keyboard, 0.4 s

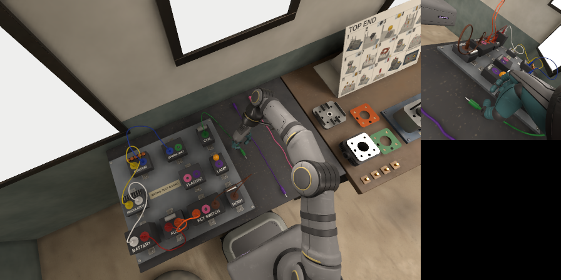R 71 839 294, 12 97 -21, -87 0 -50, 10, tips 14 23 91, 14 55 92, 6 37 62. Base. Camera 901, -6 93 36, 100 6 0

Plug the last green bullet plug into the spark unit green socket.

> d1 f4 k1 q1 l1 x1
